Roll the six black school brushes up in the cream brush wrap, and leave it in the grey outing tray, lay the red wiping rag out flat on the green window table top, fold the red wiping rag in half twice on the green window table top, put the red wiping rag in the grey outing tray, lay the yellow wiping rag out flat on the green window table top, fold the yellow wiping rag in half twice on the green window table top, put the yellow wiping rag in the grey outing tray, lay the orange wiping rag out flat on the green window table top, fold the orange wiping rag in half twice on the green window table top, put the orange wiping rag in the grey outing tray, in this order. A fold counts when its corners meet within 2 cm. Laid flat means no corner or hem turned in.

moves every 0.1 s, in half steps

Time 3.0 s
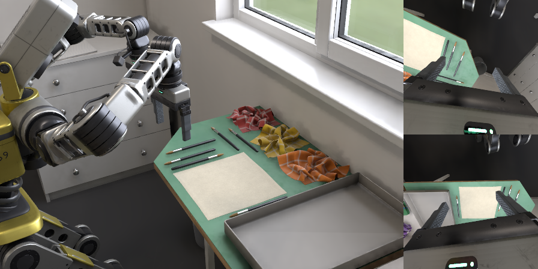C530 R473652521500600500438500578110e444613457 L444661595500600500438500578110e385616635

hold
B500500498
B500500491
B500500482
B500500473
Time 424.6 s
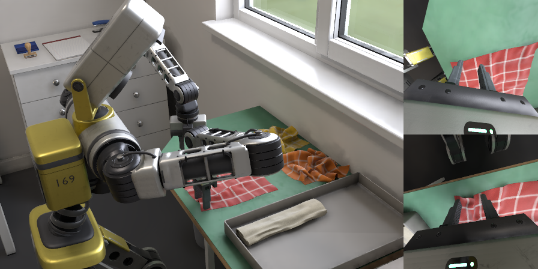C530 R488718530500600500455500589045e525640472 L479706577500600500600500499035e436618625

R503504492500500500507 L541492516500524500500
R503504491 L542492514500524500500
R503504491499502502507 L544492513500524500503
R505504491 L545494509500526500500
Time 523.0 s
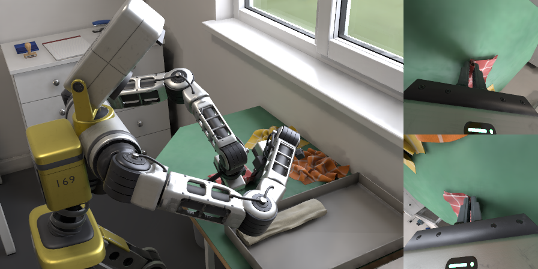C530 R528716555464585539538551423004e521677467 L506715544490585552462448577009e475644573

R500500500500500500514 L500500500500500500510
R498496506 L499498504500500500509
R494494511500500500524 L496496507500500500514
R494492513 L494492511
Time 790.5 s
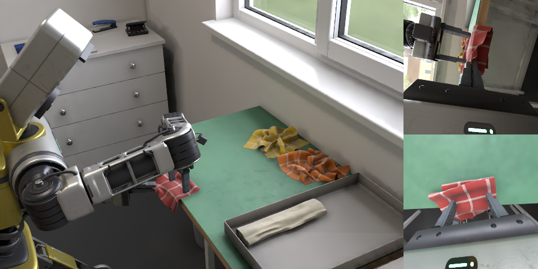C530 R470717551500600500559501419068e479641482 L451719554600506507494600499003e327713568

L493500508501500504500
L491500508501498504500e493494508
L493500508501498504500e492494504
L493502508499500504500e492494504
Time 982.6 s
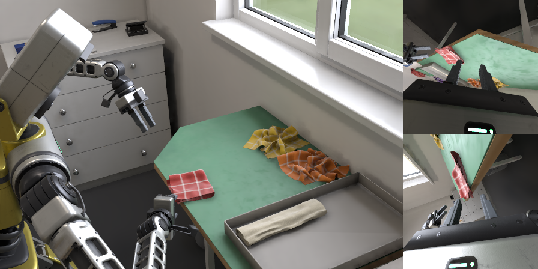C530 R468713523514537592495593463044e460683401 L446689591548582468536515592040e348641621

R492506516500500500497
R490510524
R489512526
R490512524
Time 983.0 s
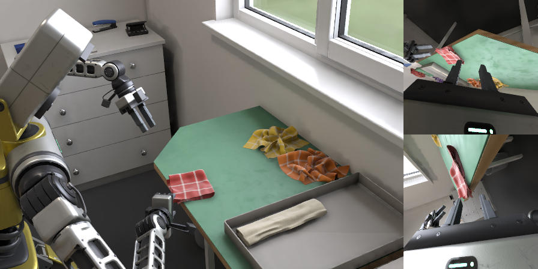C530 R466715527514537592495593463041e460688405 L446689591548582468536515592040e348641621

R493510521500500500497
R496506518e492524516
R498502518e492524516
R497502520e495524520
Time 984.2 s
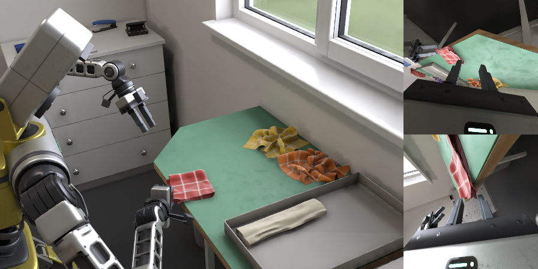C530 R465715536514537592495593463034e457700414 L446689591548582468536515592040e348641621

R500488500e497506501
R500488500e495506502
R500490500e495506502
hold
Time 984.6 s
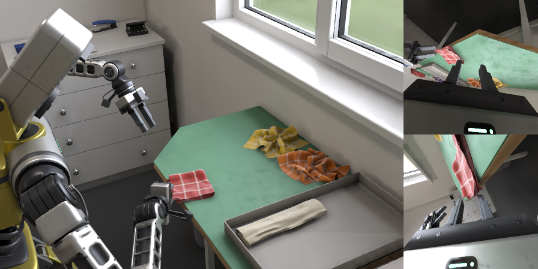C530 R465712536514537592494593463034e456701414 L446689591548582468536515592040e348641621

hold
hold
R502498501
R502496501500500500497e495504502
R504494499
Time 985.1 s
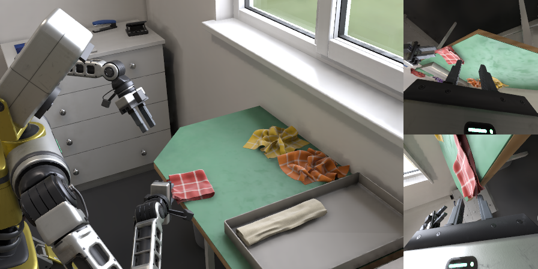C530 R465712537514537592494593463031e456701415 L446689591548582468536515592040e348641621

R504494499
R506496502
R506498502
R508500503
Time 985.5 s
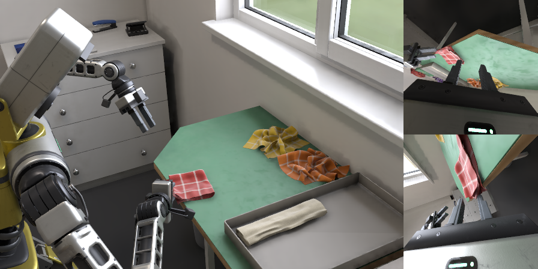C530 R466711537514537592494593463031e456701415 L446689591548582468536515592040e348641621

R508500501500500500497
R508502503
R506502502
R504500501
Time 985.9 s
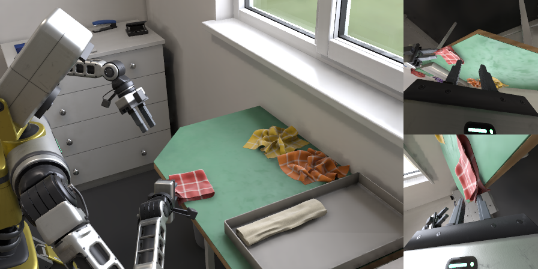C530 R467711537514537592494593463028e457700415 L446689591548582468536515592040e348641621

hold
hold
hold
R504500501
R508500503500500500493
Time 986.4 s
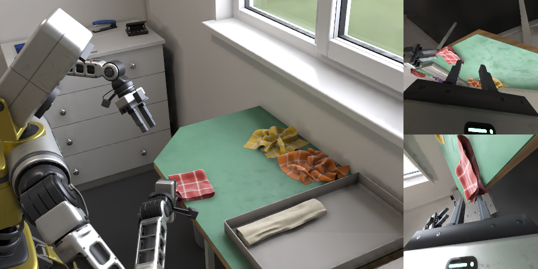C530 R468711537514537592494593463028e457700415 L446689591548582468536515592040e348641621

R506502500
R501506498500500500486
R499508496
R499508497500500500493
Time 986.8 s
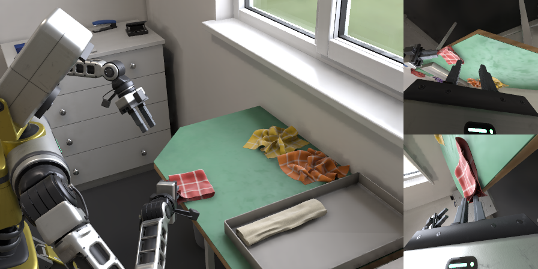C530 R469712537514537592495593463004e457700415 L446689591548582468536515592040e348641621

R501508498500500500493
R499508497500500500495
hold
R501502498
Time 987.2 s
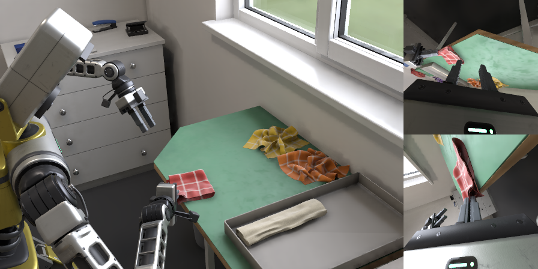C530 R469714537514537592495593463003e457700414 L446689591548582468536515592040e348641621

hold
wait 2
R501496498
R502492494
R503492492
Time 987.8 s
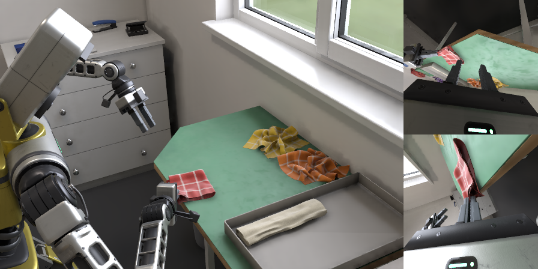C530 R469713536514537592495593463003e457700414 L446689591548582468536515592040e348641621

R502492494
R503494497
R505498498
R509500499
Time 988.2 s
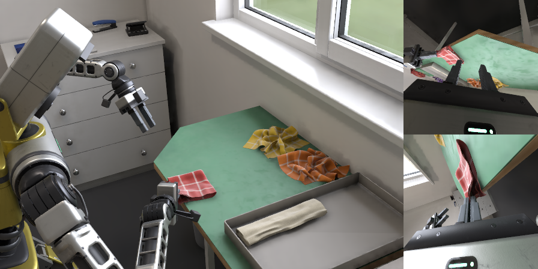C530 R470712535514537592495593463003e458698413 L446689591548582468536515592040e348641621

R511500499
R509500499
R507502498
hold
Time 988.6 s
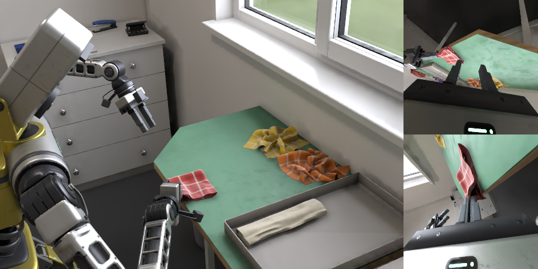C530 R472712535514537592495593463003e458697413 L446689591548582468536515592040e348641621

hold
R500500500
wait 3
R501494503500500500513
R501488504500500500523
R501486504
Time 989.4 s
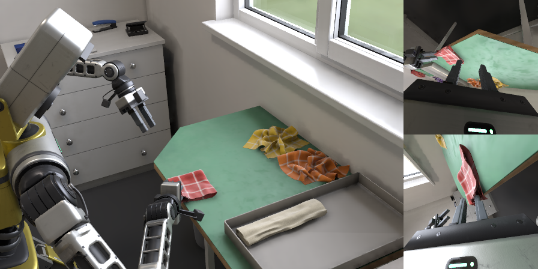C530 R472711535514537592495593463026e459697413 L446689591548582468536515592040e348641621

R501488504
R501492498
R499496489500500500504
R498500482
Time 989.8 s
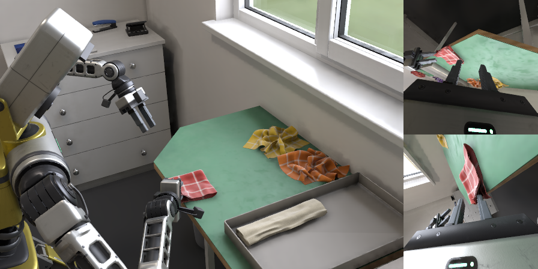C530 R472709535514537592495593463030e459697413 L446689591548582468536515592040e348641621

R496500480e499484478
R496500480e499482478
R496500480500500500504
R498500482
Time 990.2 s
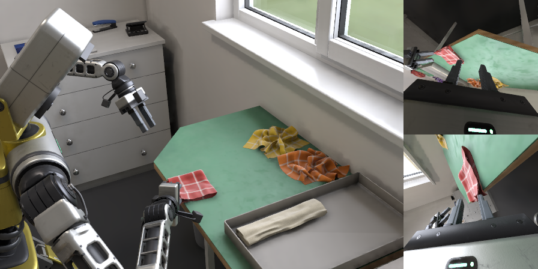C530 R471709530514537592495593463034e459693408 L446689591548582468536515592040e348641621

R499502485500500500504
R498504487
R496508486500500500503
R495512484
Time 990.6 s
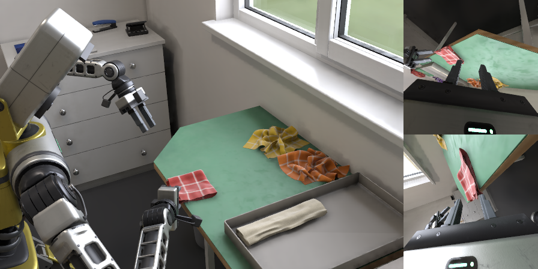C530 R471710527514537592494593463040e457692405 L446689591548582468536515592040e348641621

R496514482500500500503
R496512482
R496510486
R498506493
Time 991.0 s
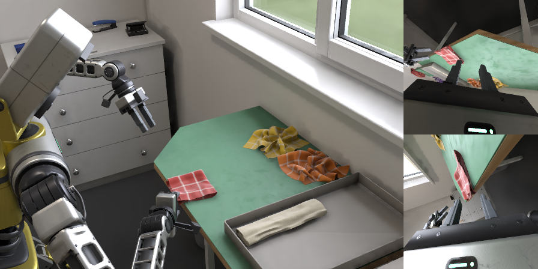C530 R470712524514537592495593463043e455690401 L446689591548582468536515592040e348641621

hold
hold
hold
R500500500497500501500 L506502496501502498500
R500498500494502504497 L512504489501506498500
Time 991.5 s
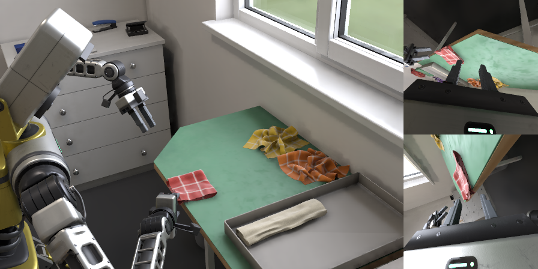C530 R470713523514538592494593463043e455690401 L446689591548582468537515592040e349641621

R500494500491502508500 L520508479501510496500
R501490503486504510500 L527510471501514496497
R501490503481504513500 L534512463502516494500
R503488503478506516495e531494527 L541516459502518494500
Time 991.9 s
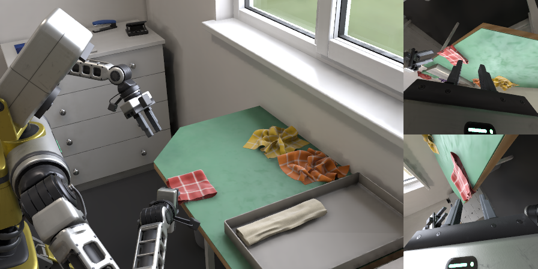C530 R470711524513548587487588454040e458689404 L451691585547581464545512588037e356639621

R503488503475508517500e535496533 L545520454502518494500
R502486505475508517496e536500542 L547522450500518494500
R502486507475508517500e536502548 L545524448501518492500
R502488507474510514495 L547524450501518492496
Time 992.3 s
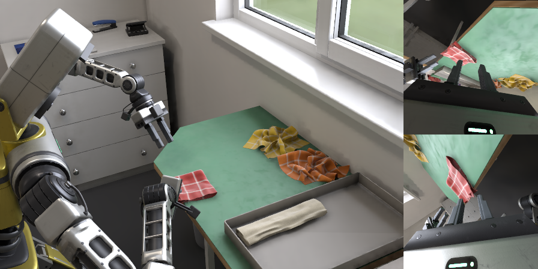C530 R471708525511564576473576440031e466689412 L461696574545579459558509581037e370637621

R504490508474510514500 L545526450501518492500e567500489
R506492508474510514495 L541526453500518494500
R506492508474512514500 L538528456502518494500
R505494510474512514496 L535528459501518492500
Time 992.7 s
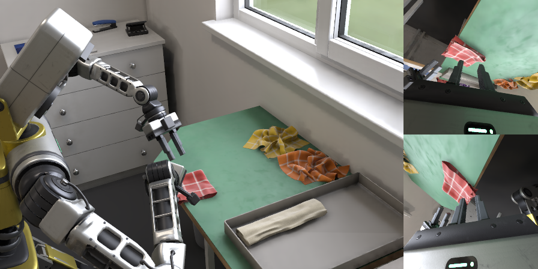C530 R471706526509578561461560430022e473688425 L471702564543577453569506573033e384639619

R504498512474512514500 L529526464501516492500
R506500513473512512495 L526522469500516494497
R506502513473514510500 L522518474500516494500
R506504513473514510497 L517518481500514494500
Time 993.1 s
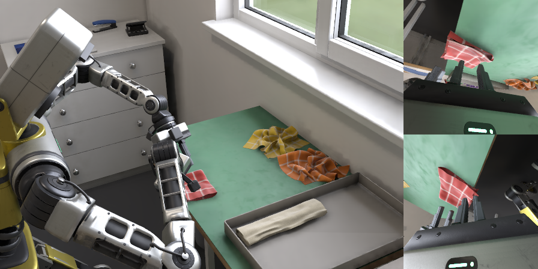C530 R473706529507589544450541424013e478686439 L476707557541575448577502563030e392644616

R506504513473514510500 L511512487500510494500
R506506513473514510500 L507510492501506496500
R504508512473514510500 L504508495501504498500
R504510512474514508497e511472554 L501512496
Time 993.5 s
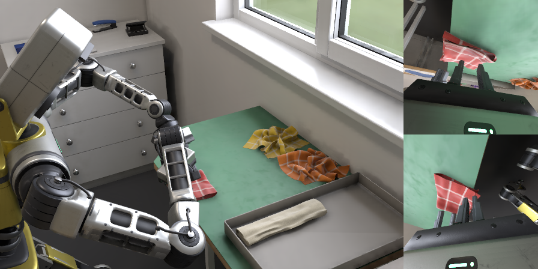C530 R474707531503597525439522424009e480683452 L478709555540574446581499559030e394647616

R504510512473514506500e513460549 L501516498e505502498
R507508511475514504495e512456544 L501520498
R505508510479512506500e507468536 L501522498
R504508508482510504500e504474531 L501524498
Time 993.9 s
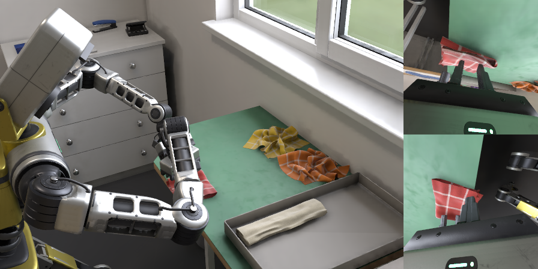C530 R475709534501600507431505428000e483675461 L478713555540574446581499559030e396648615

R502506505489508502500e503480522 L503518499
R503504503494504500500 L501514498
R501508503e503488503
R500512500e503488497 L500502500
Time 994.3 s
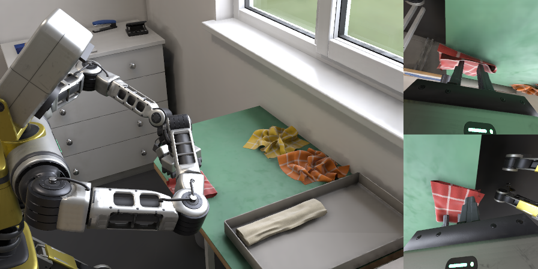C530 R475711535500600500429500430000e483672465 L479716554540574446581499559030e396650615

R501516498 L500502500
R498520499
R500520500
R500516500
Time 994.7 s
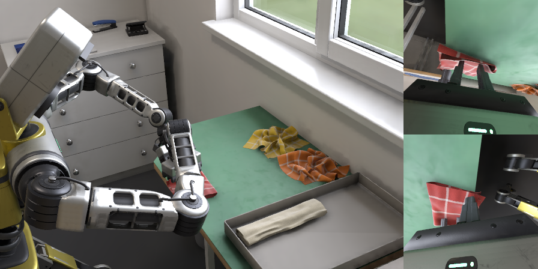C530 R475715535500600500429500430000e483672464 L479716554540574446581499559030e396650615

R499508497
R495502496
R494500494
R492502491
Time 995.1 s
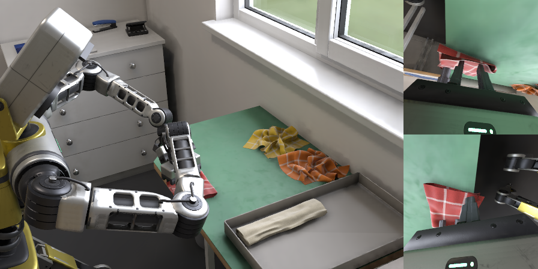C530 R474716534500600501429501430000e483673463 L479716554540574446581499559030e396650615

R491502489
R489502488
R489502488
R491502489
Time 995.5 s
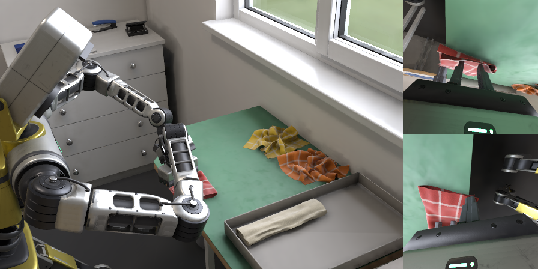C530 R472716531500600501429501430000e483674461 L479716554540574446581499559030e396650615

R494500492
R496500494
R497500497
hold
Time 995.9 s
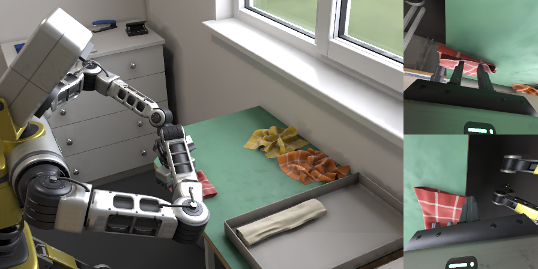C530 R471716530500600501429501430000e483674460 L479716554540574446581499559030e396650615

hold
R496502499
R495504496
R494506494
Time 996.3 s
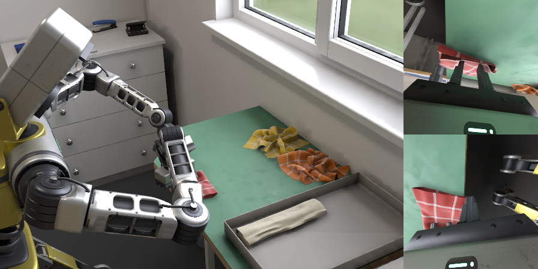C530 R471717529500600501429501430000e483674459 L479716554540574446581499559030e396650615

R494506494
R495508496
R498508499
R500510500
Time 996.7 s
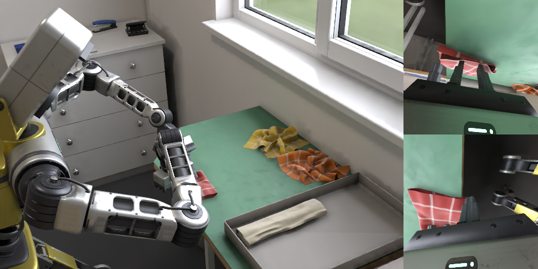C530 R470718529500600501429501430000e483675458 L479716554540574446581499559030e396650615

R500512500
R500514500
R502514501
R502512501
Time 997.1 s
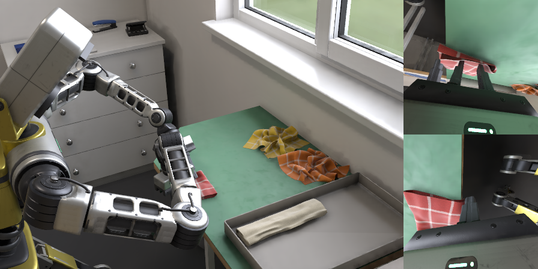C530 R470721529500600501429501430000e482677458 L479716554540574446581499559030e396650615

R500510500
hold
hold
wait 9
R495500496
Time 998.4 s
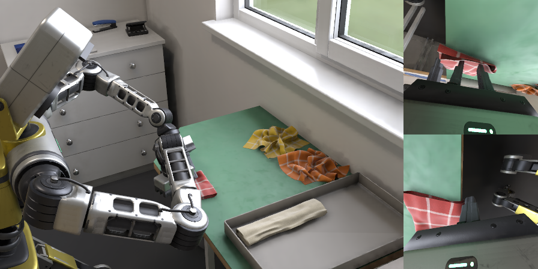C530 R470722529500600501429501430000e482677458 L479716554540574446581499559030e396650615

R492498491
R490498486
R489498483 L500500500
R488498485 L499494502
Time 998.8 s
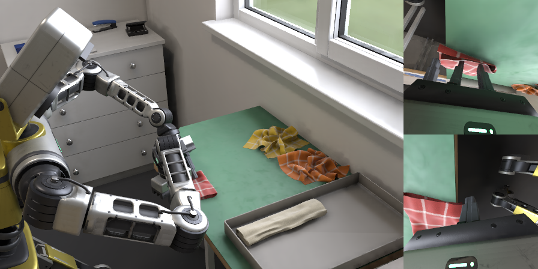C530 R468722526500600501429501430000e482677456 L478716554540574446581499559030e396650615

R491498489 L499484502
R494498494502500501500 L499474504
R499498497504498499510 L498470506
R501498498511494498506 L498474506
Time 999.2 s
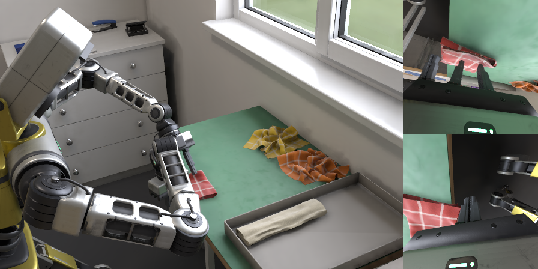C530 R466721524500600502429502430010e482678454 L478711555540574446581499559030e395648615

R501498498518490498500 L497480503
R501496498523488495500 L494484504499498502500
R501496498525486494508 L492488510499494502500
R503496499528484493500 L485490520499488504500
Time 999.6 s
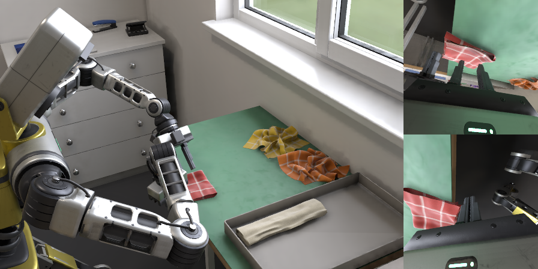C530 R467720524503598518436515425010e482679445 L477708557540575447580500560030e393646616

R503496497530484491505 L476486528500484506503e466476512
R501496496529484491500 L466480537499482508500e458472513
R501494496529484489505 L462476542499482508500e449474514
R503494497529486489500 L457474547499480508500
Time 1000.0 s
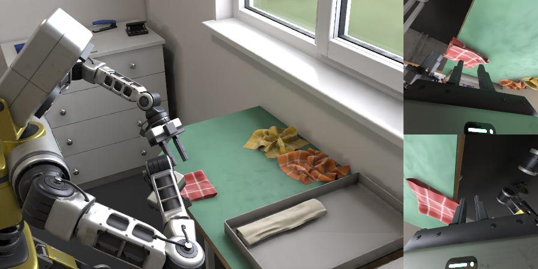C530 R467719523506592539447536424020e480680432 L470704564543576452571504570033e384641619

R501494496529486489506 L453474550499480508500
R501494496527486488500 L452472553499480508500
R503494497528486486505 L452472555499480508504
R503494497529486484500 L452470553499480508500
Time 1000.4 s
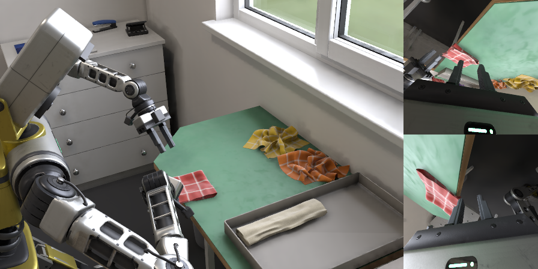C530 R468718523509581558459556428031e475681420 L460698575545579458559509580038e369639621

R502494494529488484505 L453472552500480506500
R504494495529488484500 L456474548498480506500e437500498
R503494497529490484504 L460476543497480508500
R501494496527490484500 L466478537497482508500
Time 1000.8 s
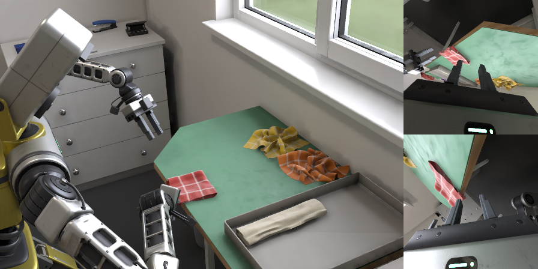C530 R468717522512566574472574439040e469680409 L451692585548580464546512588037e355639621

R501494496527490484503 L472482533497484508503
R501496498527490482500 L480488523498488506500
R501498498527492482500 L489492515501492503500
R501496496524494485500 L496496507502496501500
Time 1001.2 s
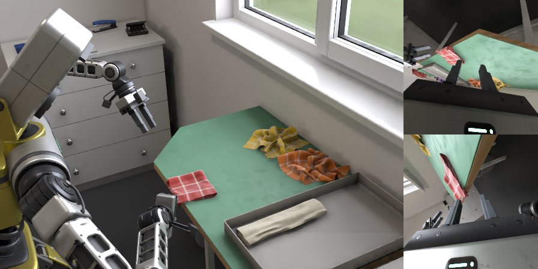C530 R468716521513548587487588454043e463681402 L446689591548582468537515592040e348641621

R501498496519496487503e470516481 L499498502500498500500
R501498498511496491500 L500500500
R500500500508498494500e483516494
hold
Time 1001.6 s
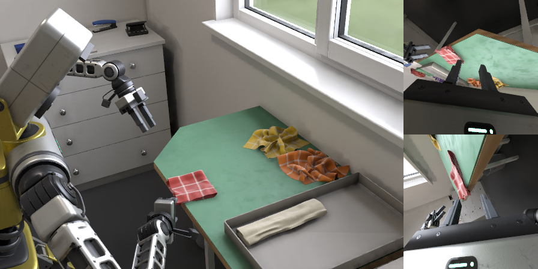C530 R468715521514538592494593463046e458683399 L446689591548582468536515592040e348641621

hold
L500500500
hold
R501500503
R502502511
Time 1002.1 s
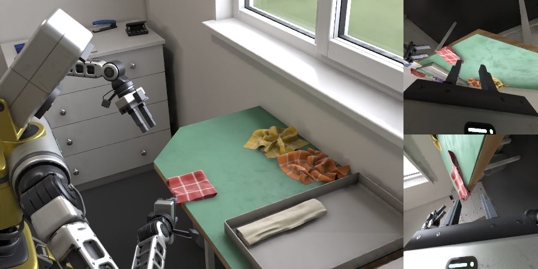C530 R469715521514537592494593463046e458684399 L446689591548582468536515592040e348642621

R503504522500500500497e499528521
R503504528e495538526
R506506527e495536526
R505504523e497526520
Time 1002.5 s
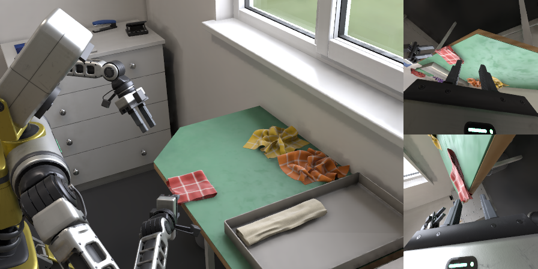C530 R470717527514537592494593463043e457690404 L446689591548582468536515592040e348642621

R502502518e499520516
R503500516e499518516
R504502518e498520518
R503502522e499520521
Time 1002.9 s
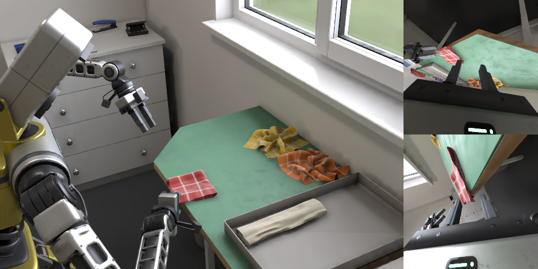C530 R470717531514537592494593463043e457694408 L446689591548582468536515592040e348641621

R503502522e499520521
R502500518e496520518
R502500513e495516513
Re497508508
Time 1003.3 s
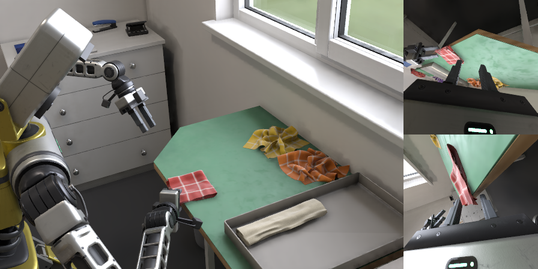C530 R471717534514537592494593463043e457698412 L446689591548582468536515592040e348641621

R501500503
hold
hold
R501498503500500500493
R501496504500500500483
